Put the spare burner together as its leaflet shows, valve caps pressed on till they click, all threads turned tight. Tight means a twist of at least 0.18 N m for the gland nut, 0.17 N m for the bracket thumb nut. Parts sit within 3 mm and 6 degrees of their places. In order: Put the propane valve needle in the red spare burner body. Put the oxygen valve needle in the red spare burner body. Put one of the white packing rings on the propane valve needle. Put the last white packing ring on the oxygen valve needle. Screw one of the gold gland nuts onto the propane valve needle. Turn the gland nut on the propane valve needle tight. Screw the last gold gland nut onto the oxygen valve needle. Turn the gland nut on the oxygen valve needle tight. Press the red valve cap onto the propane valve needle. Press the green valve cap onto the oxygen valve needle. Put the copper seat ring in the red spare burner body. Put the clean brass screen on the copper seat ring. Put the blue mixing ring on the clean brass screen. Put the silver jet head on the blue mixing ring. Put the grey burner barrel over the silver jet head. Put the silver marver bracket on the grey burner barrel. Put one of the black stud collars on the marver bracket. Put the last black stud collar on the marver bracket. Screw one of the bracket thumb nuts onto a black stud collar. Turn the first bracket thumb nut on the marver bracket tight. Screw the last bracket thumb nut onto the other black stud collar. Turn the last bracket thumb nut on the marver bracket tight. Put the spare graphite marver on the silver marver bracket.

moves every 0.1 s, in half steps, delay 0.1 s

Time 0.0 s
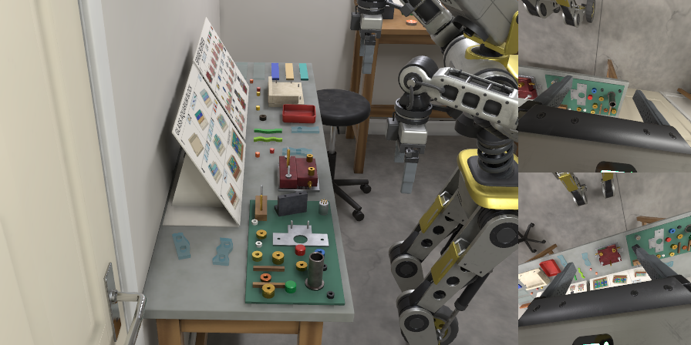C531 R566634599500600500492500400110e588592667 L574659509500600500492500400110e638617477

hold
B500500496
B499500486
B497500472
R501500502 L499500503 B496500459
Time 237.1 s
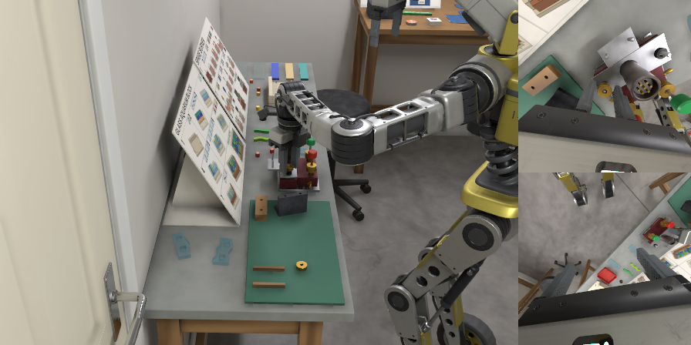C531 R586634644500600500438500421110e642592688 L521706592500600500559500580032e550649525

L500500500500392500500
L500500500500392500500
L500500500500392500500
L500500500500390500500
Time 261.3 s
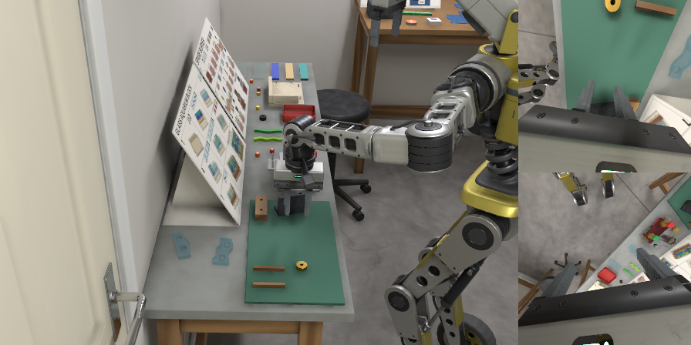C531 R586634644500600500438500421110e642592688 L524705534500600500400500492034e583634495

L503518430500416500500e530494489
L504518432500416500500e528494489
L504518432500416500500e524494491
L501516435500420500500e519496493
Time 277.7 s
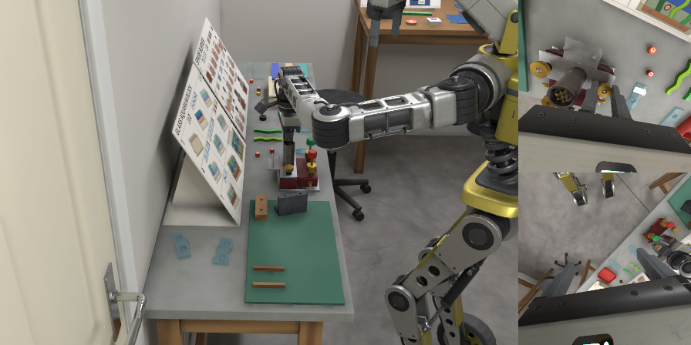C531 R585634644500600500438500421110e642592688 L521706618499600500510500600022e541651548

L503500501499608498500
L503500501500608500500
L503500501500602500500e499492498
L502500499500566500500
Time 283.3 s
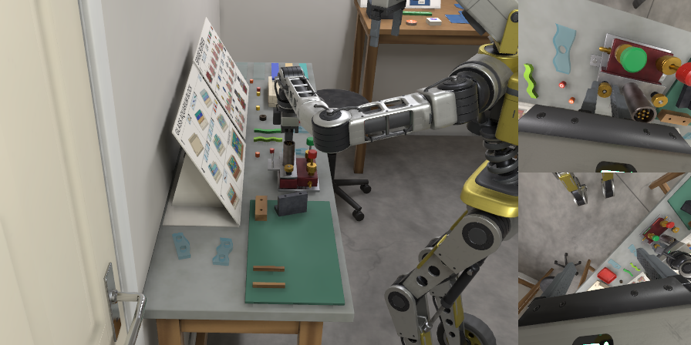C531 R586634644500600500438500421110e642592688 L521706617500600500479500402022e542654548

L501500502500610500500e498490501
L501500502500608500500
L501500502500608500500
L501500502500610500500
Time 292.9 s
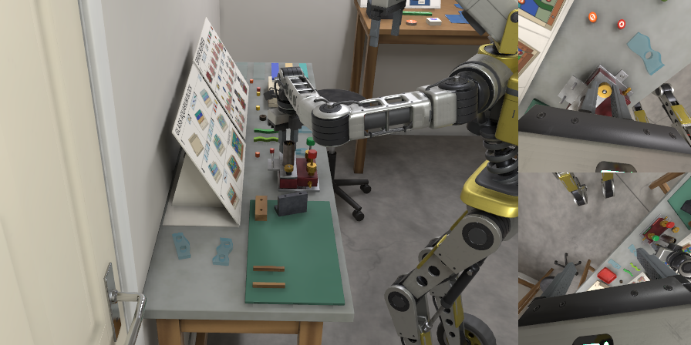C531 R586634644500600500438500421110e642592688 L521707618500600500589500546022e541650548

L502500499500500500509
L502500499500498500500
hold
L500500500500492500500
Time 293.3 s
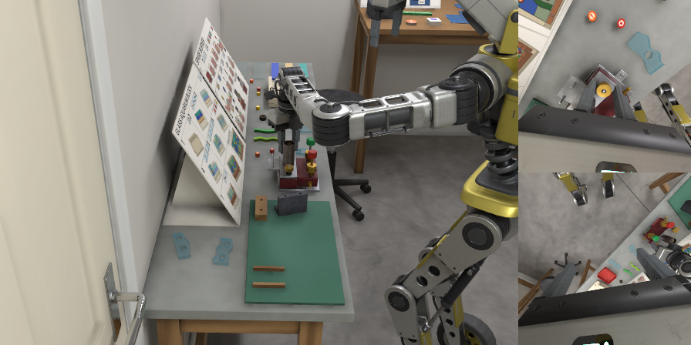C531 R586634644500600500438500421110e642592688 L522707618500600500589500546031e541650548

L500500500500456500500
L500500500500416500500
L500500500500394500500e500500500
L500500500500390500500
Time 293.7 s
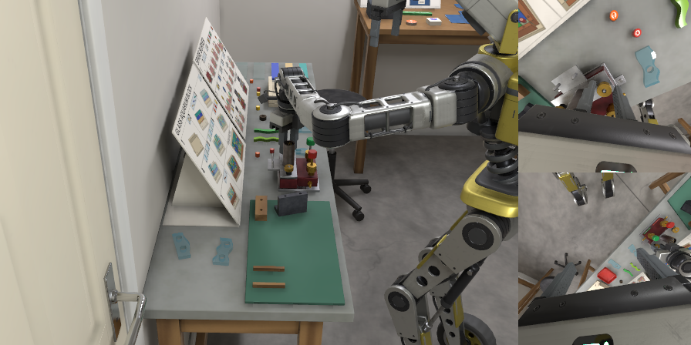C531 R586634644500600500438500421110e642592688 L522707618500600500554500584031e541651548

L500500500500392500500
L500500500500392500500
L500500500500392500500e500502500
L500500500500392500500
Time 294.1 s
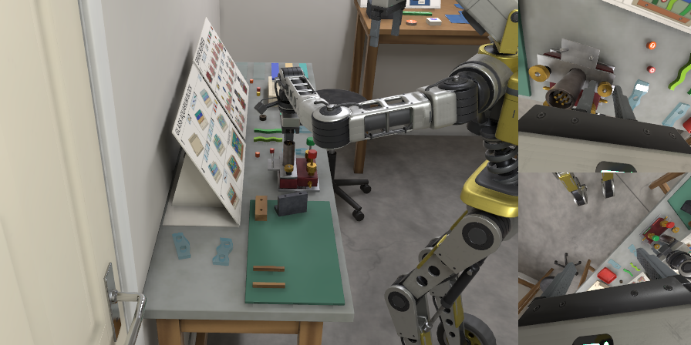C531 R586634644500600500438500421110e642592688 L522707618500600500467500594031e541652548

L498500501500390500500
L500500500500390500500e500500500
L500500500500392500500
L500500500500392500500
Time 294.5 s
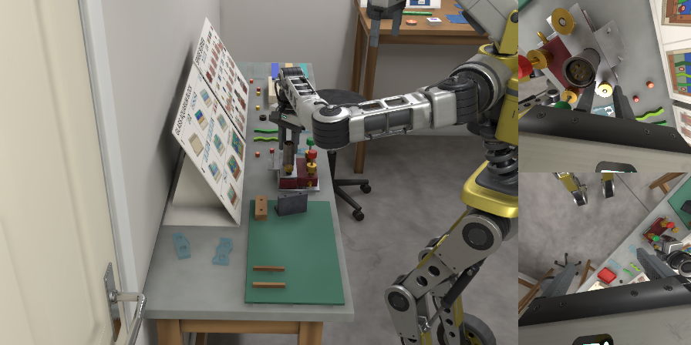C531 R586634644500600500438500421110e642592688 L522707618499600500414499550031e541652548

L500500500499390498500
L500500500499390498500
L500500500500392500500e500498500
L500500500500392500500
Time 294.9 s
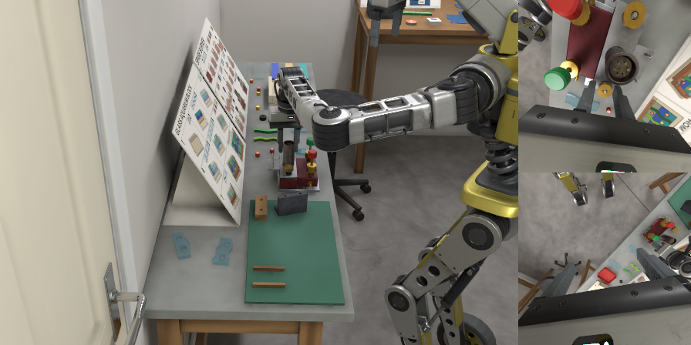C531 R586634644500600500438500421110e642592688 L521707618500600500404500472031e542653548

L500500500500392500500
L500502500500392500500
L501500502500390500500
L500500500500390500500e500502500
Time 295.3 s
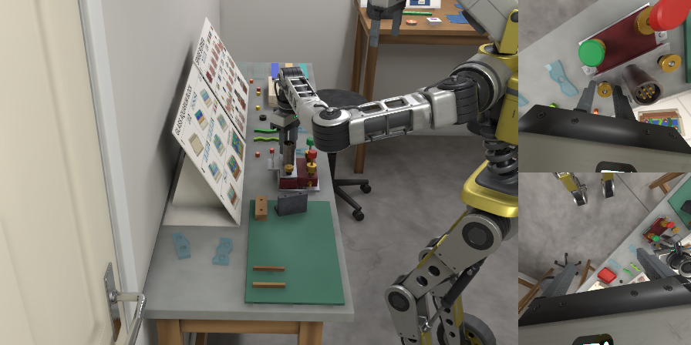C531 R586634644500600500438500421110e642592688 L522707618500600500454500411031e542654548

L500500500500392500500
L500498500500392500500
L500500500500392500500
L500500500500390500500e500500500
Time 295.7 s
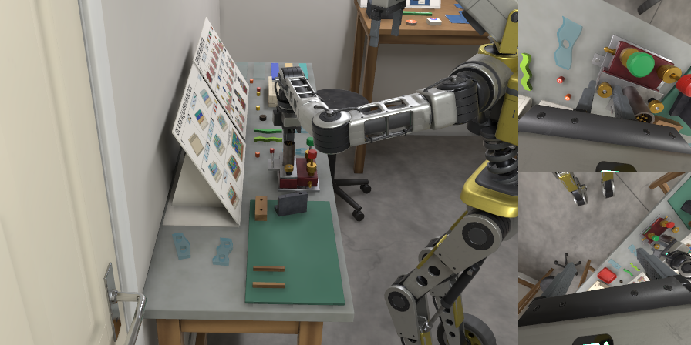C531 R586634644500600500438500421110e642592688 L521707618500600500532500405031e542655548

L500500500500390500500
L500500500500392500500
L500502500500392500500
L500500500500398500500
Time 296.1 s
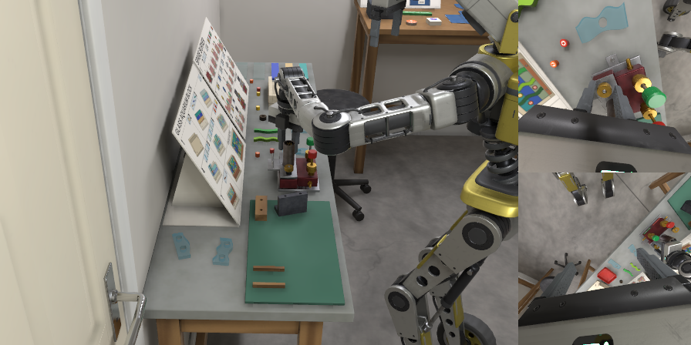C531 R586634644500600500438500421110e642592688 L521707618500600500594500467031e542656549

L500500500500436500500
L500500500500476500500
hold
L500500500500500500468
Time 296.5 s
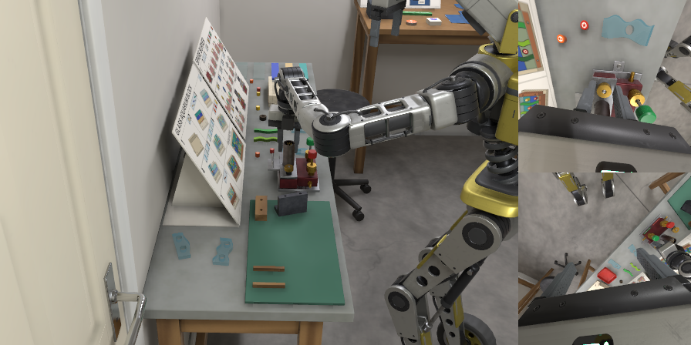C531 R586634644500600500438500421110e642592688 L521707618500600500599500486031e542657549

hold
hold
hold
L502500499500508500500
L502500499500544500500e499490496
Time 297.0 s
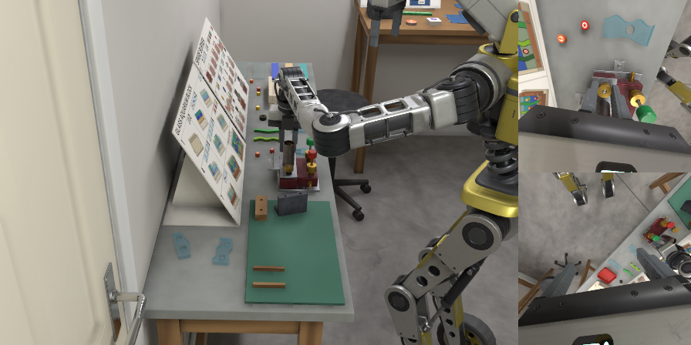C531 R586634644500600500438500421110e642592688 L521707618500600500599500485022e542657549

L502500499500584500500
L502500499500604500500
L500500500500606500500
L500500500500606500500
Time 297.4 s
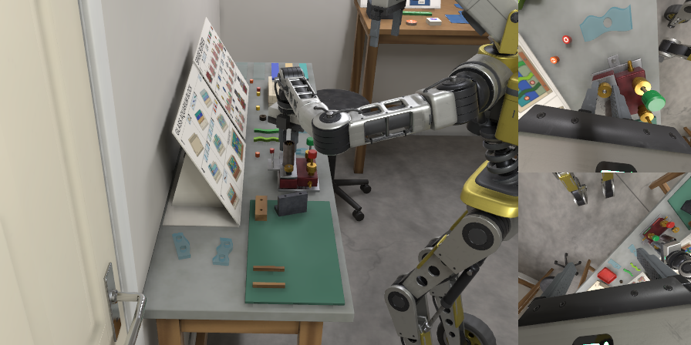C531 R586634644500600500438500421110e642592688 L521707618500600500566500425022e542655548

L500500500500606500500
L500500500500606500500e498490501
L500500500500606500500
L500500500500606500500
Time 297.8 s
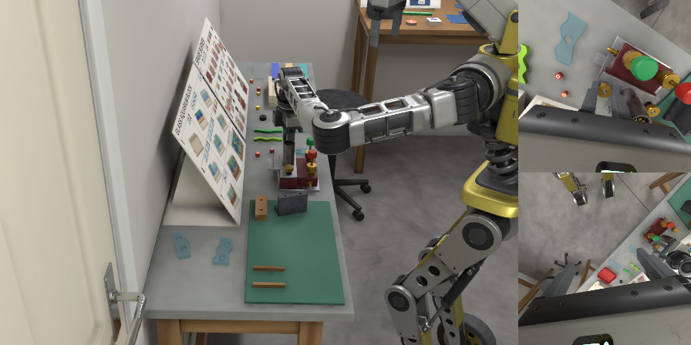C531 R586634644500600500438500421110e642592688 L522707617500600500493500400022e542654548

L500500500500606500500
L501500502500606500500
L501500502500606500500e498492501
L501500502500608500500
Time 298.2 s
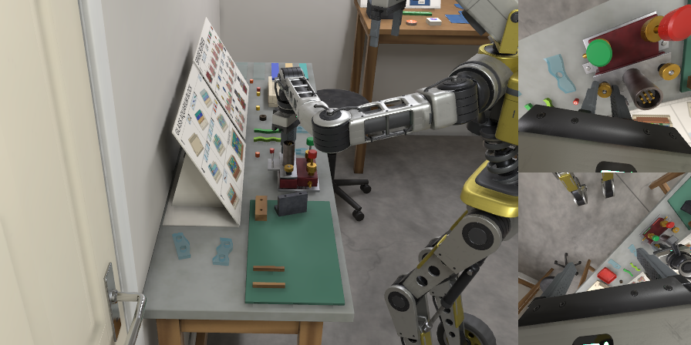C531 R586634644500600500438500421110e642592688 L521707617500600500431500427022e542653548

L501500502500608500500
L501500502500606500500
L501500502500606500500
L501500504500606500500e499494503
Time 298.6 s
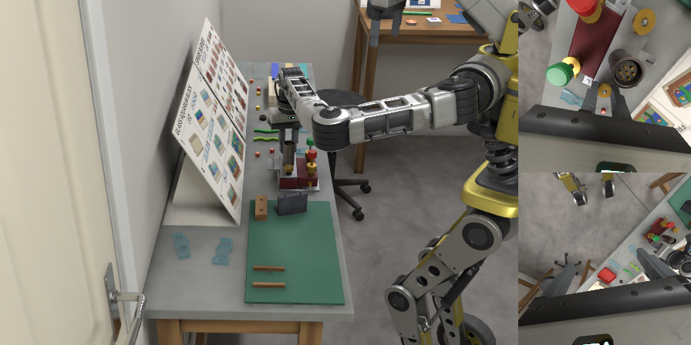C531 R586634644500600500438500421110e642592688 L521707617500600500400500498022e542653548

L501500504500606500500
L501500504500606500500
L503500503500606500500
L503500503500608500500e498490501
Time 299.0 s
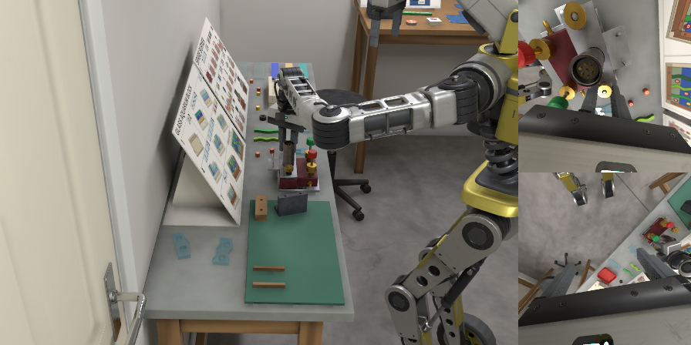C531 R586634644500600500438500421110e642592688 L521707617500600500427500569022e541652548

L503500503500608500500
L503500501500606500500
L503500501501606497500
L503500501499608498500
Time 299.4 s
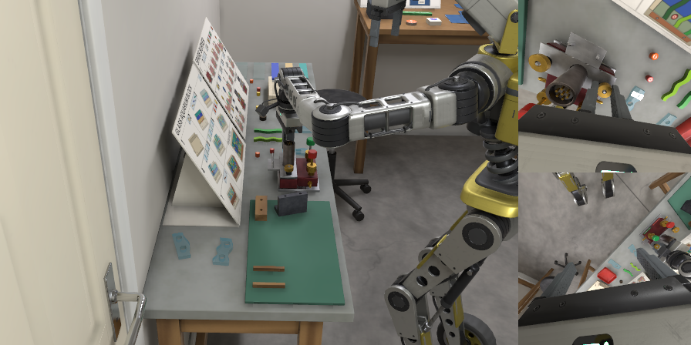C531 R586634644500600500438500421110e642592688 L521707617499600500497500600022e541651548

L503500501500608500500
L503500501500608500500
L503500501500604500500e499490498
L501500502500578500500
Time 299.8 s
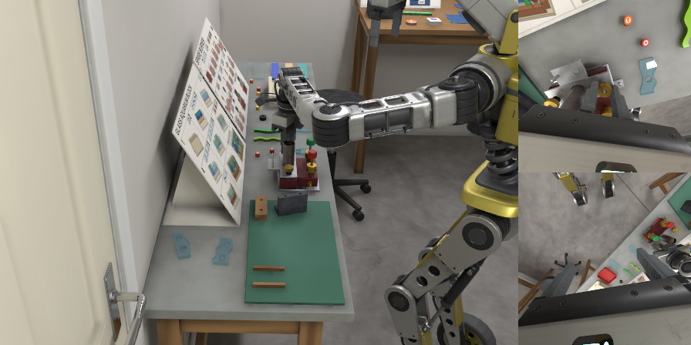C531 R586634644500600500438500421110e642592688 L521707617500600500568501573024e541650548

L501500502502546499500
L501500502502524499500
L501500502500512500500
L501500502500506500500
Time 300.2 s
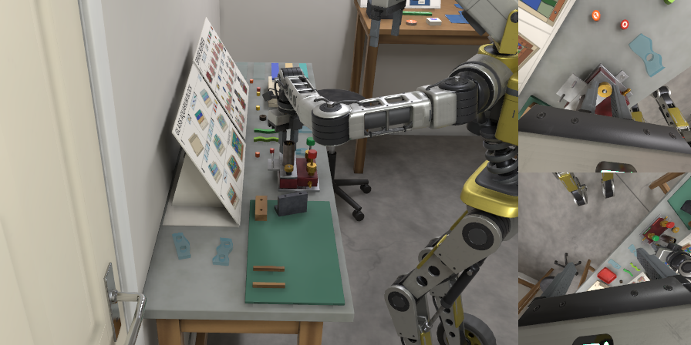C531 R586634644500600500438500421110e642592688 L521707617500600500588500548023e541650548

hold
hold
L501500502500500500510
L501500502500500500509
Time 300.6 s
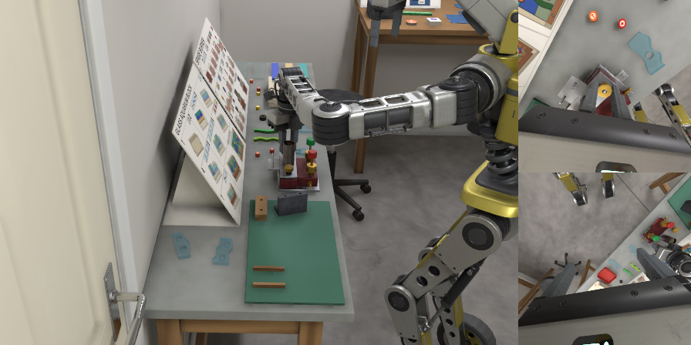C531 R586634644500600500438500421110e642592688 L521707617500600500589500546023e541650548

hold
hold
L499500498
hold
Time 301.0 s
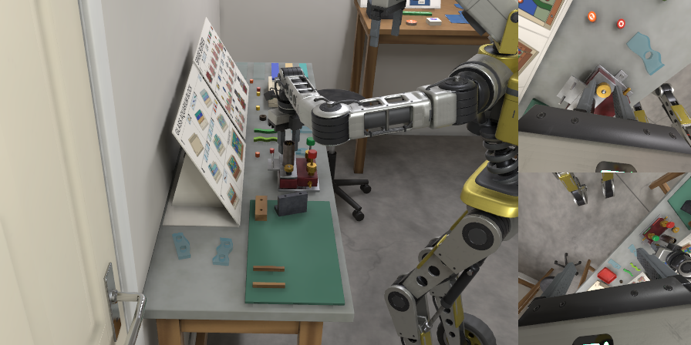C531 R586634644500600500438500421110e642592688 L521707618500600500589500546032e541650548

hold
L500500500
hold
L500498500
L500486500
L500470500
L500448500500490500500
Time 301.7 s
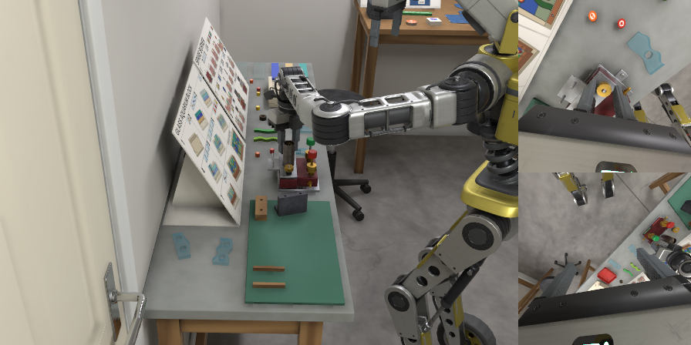C531 R586634644500600500438500421110e642592688 L521704618500600500589500546032e541649548

L500426500500478500491
L499410498500464500500
L500408496499456498500
L501428480499458498500
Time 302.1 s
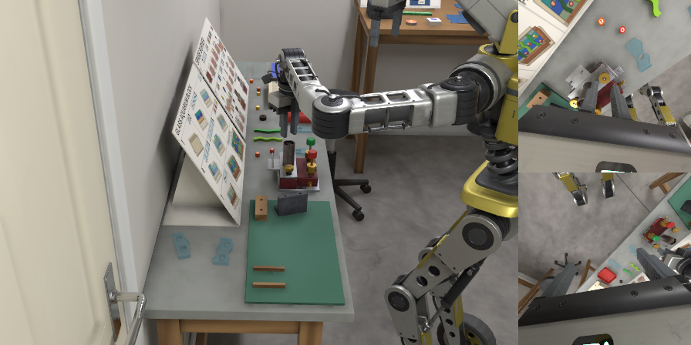C531 R586634644500600500438500421110e642592688 L521689617499600500578500563023e541643549

L501456459500462500500
L500488434500460500500
L502514416500454500500
L501532408500450500500
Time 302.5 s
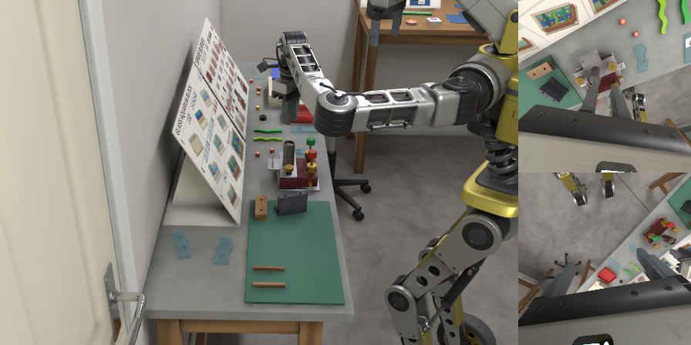C531 R586634644500600500438500421110e642592688 L522681607500600500555500584023e544642537

L502538405499448498500
L502540405499446498500
L502540405500446500500
L500540406500448500500
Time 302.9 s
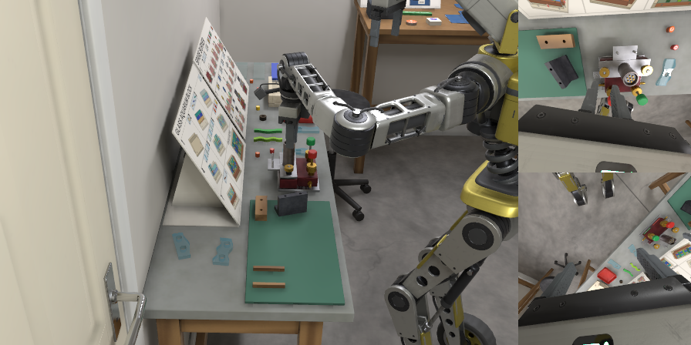C531 R586634644500600500438500421110e642592688 L522689586500600500518500598023e554643519

L501540408500450500500
L501538414499454498500
L500534423499460498500
L500532444498472501500
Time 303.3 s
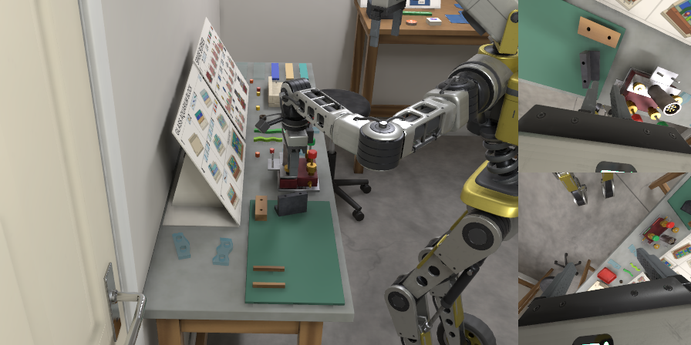C531 R586634644500600500438500421110e642592688 L522698567500600501482500598023e565642507

L500528466498484501500
L501520485
L500512494
L500506500
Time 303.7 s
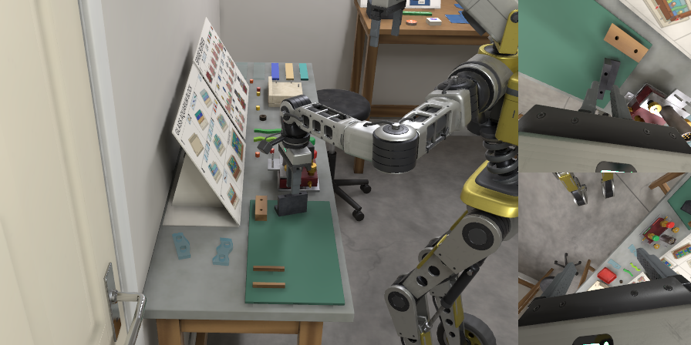C531 R586634644500600500438500421110e642592688 L522703561500600500472500596023e567641505

L500502500
hold
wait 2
L502514499500498500500
L501528497
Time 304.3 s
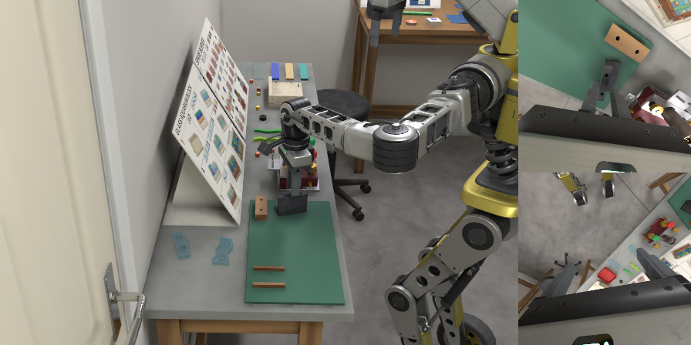C531 R586634644500600500438500421110e642592688 L522704560500600500472500596023e567641505

L501532497500498500500
L500526500
L500516500
hold
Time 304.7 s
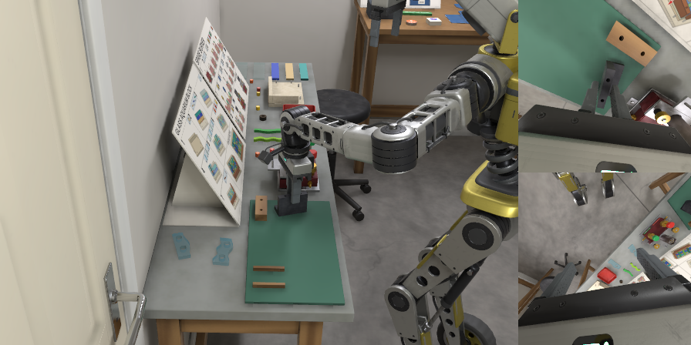C531 R586634644500600500438500421110e642592688 L523710560500600500471500596023e567641505

hold
L500500500500500500477
hold
hold
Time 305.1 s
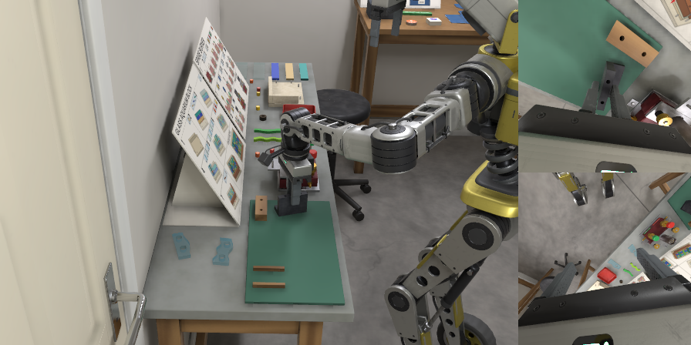C531 R586634644500600500438500421110e642592688 L523710560500600500471500596012e567641505

hold
hold
hold
L500484500500498500500
L500466500500492500500
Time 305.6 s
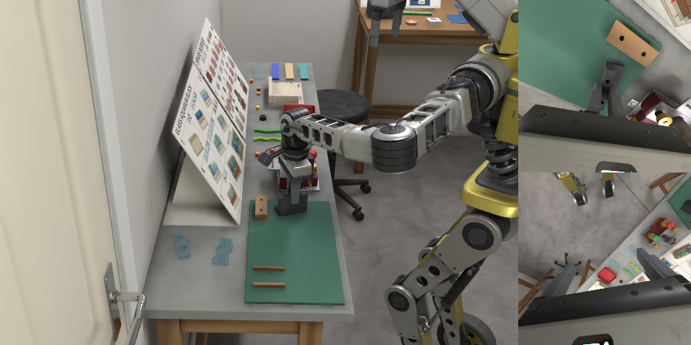C531 R586634644500600500438500421110e642592688 L523709560500600500470500595012e567641505

L498438501501474502500
L498416507500458500500
L495408526500446500500
L489416549500442500500
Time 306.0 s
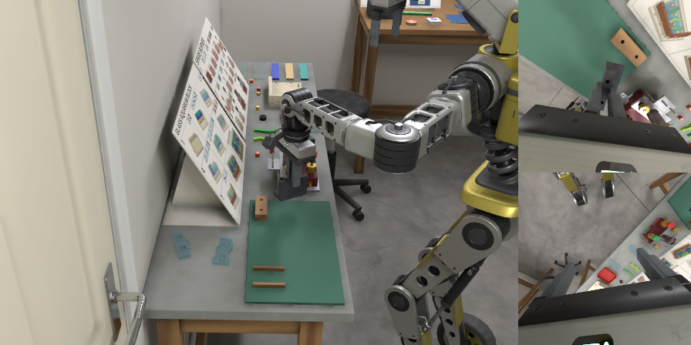C531 R586634644500600500438500421110e642592688 L522693562499600500445500583012e566641505

L479436574499440498500
Re500500500 L475456591499438498500e434502573
L474468600500438500500
L473472602501438502500
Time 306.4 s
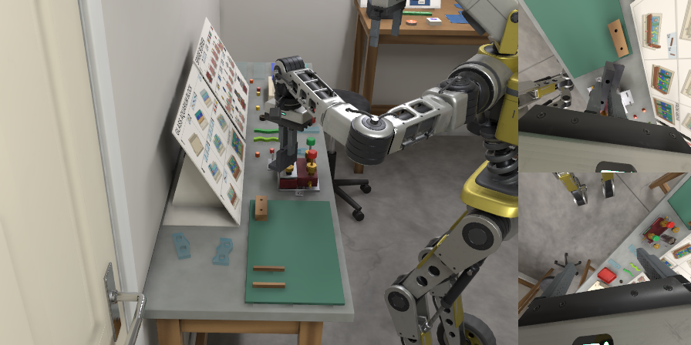C531 R585634644500600500438500421110e642592688 L517682580500600500414500551012e553641520

L473482602500438500500
L473490598500440500500
L480514581501450502500
L485536557501462502500
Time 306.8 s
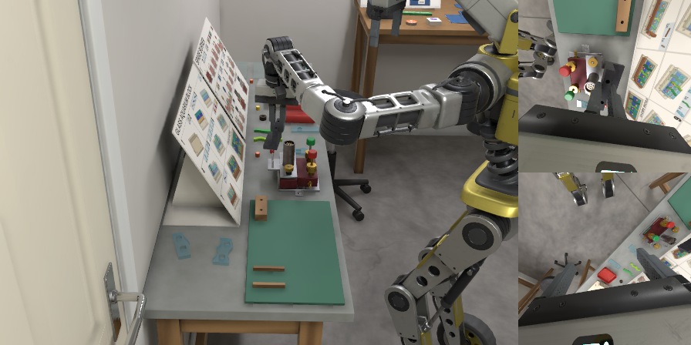C531 R586634644500600500438500421110e642592688 L512681601500600500401500511012e543642538

L492548529501478502500
L495546510
L499532503
L500516500
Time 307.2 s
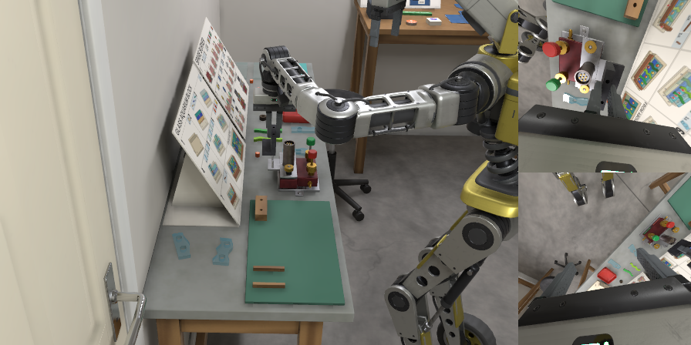C531 R586634644500600500438500421110e642592688 L511690605499600500400499501012e543645541

L502506499
hold
hold
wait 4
L500506500
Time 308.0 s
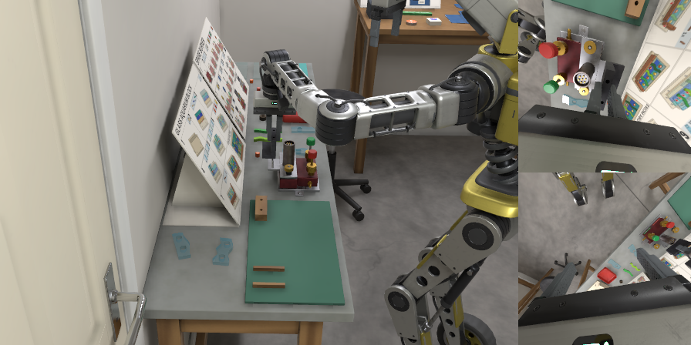C531 R586634644500600500438500421110e642592688 L511691605499600500400499501012e543645541

L499514498
L499518498
L500518500
L500516500
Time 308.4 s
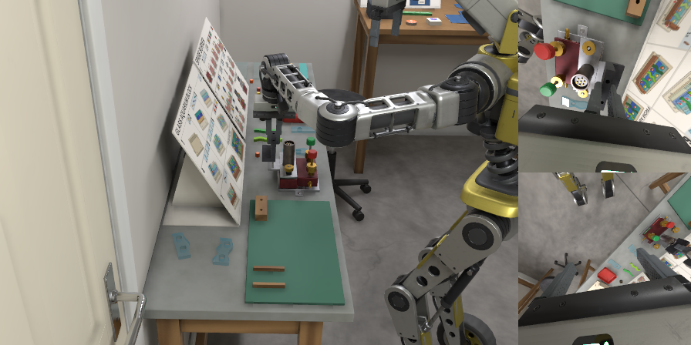C531 R586634644500600500438500421110e642592688 L511695605500600500400500501012e543646540

L500512500
hold
hold
hold
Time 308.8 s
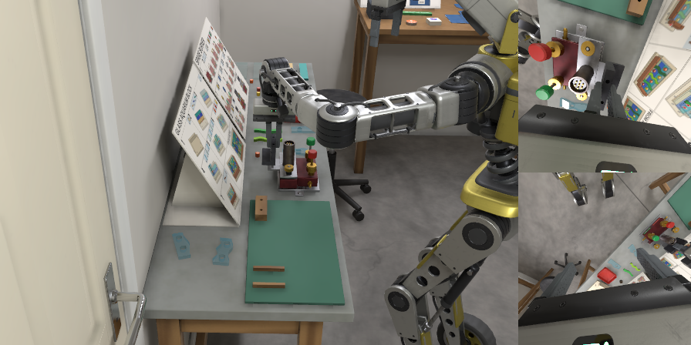C531 R586634644500600500438500421110e642592688 L511696605499600500400499501012e543647540

L500510500
L500518500
L500522500
L500518500502500499510e500500500
L500510500502500499508e500498500
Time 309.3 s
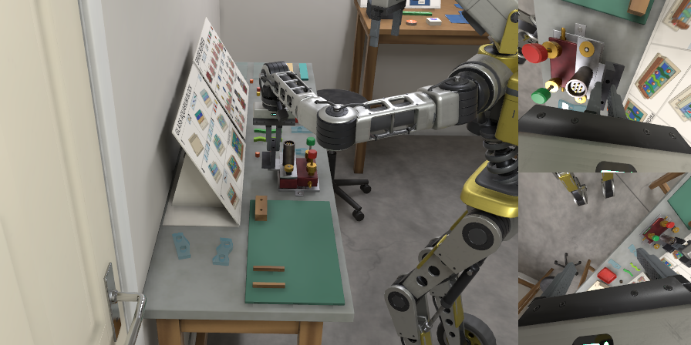C531 R586634644500600500438500421110e642592688 L511700605500600500400500501013e543648540

L500502500500500500500e500498500
Le499500503
hold
hold
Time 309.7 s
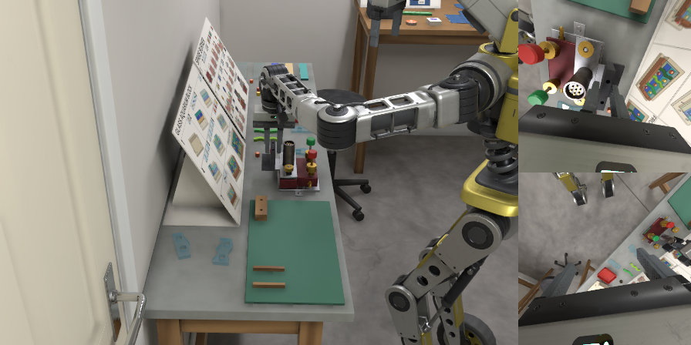C531 R586634644500600500438500421110e641592688 L511700605500600500400500501020e543648540

hold
L500486500
L500466500
L502438499
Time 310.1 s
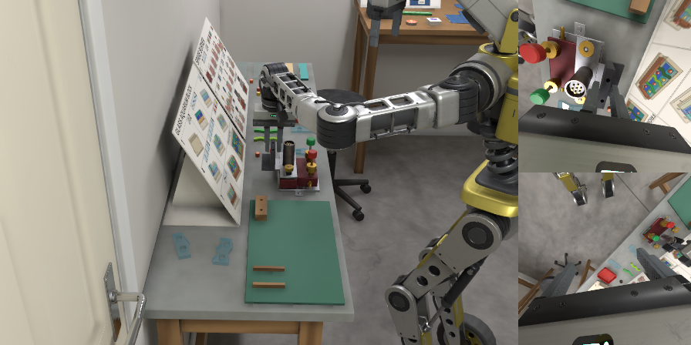C531 R586634644500600500438500421110e641591688 L511697605500600500400500501020e543647540

L506420498500500500540
L526418490499500498540
L548430480499500498538
L573454468
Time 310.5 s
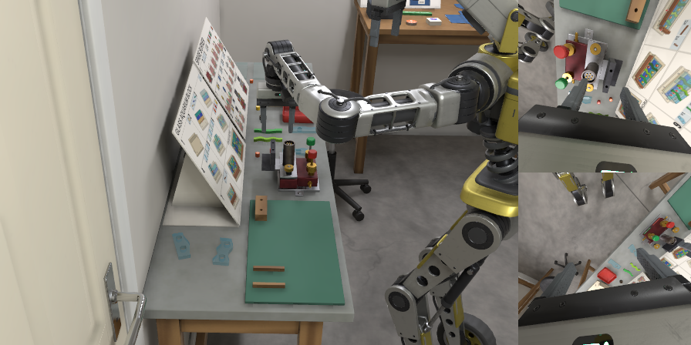C531 R586634644500600500438500421110e641592688 L516681603500600500400500501070e544642538

L592474460
L598488460
L593496462
L574498469
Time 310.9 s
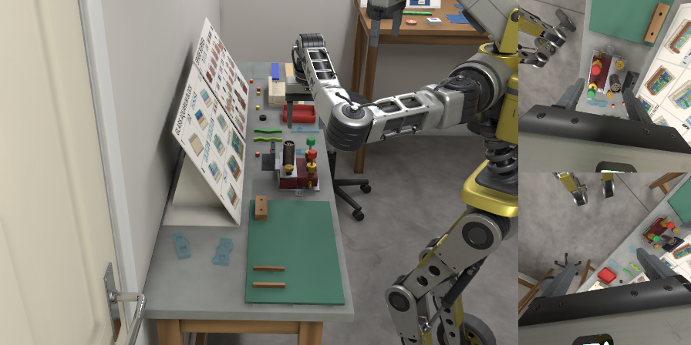C531 R586634644500600500438500421110e641592688 L536677594499600500400499501070e549641526

L554500479
L534500487
L519500493
hold
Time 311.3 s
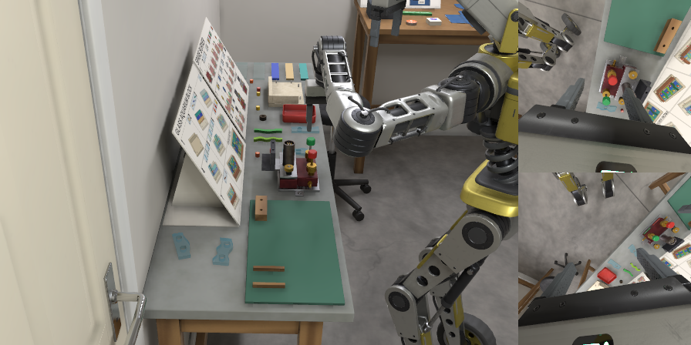C531 R586634644500600500438500421110e641592688 L544676591500600500400500501070e552641522

hold
hold
hold
hold
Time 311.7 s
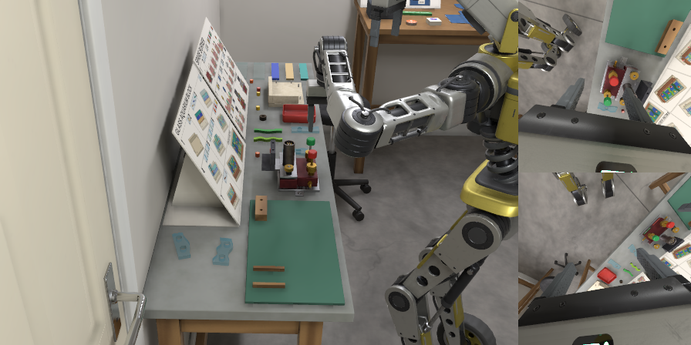C531 R586634644500600500438500421110e641591688 L544676591500600500400500501070e552641522

hold
hold
hold
hold
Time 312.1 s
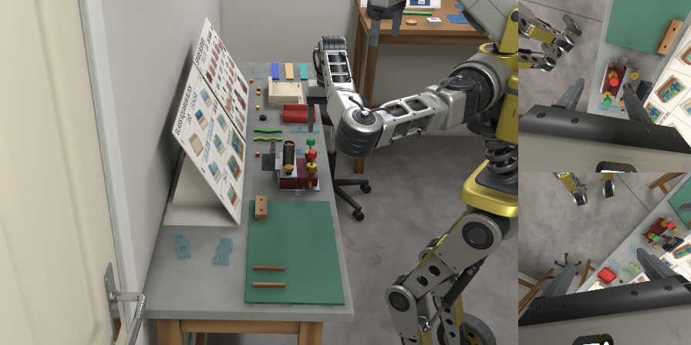C531 R586634644500600500438500421110e642591688 L544676591500600500400500501070e552641522

hold
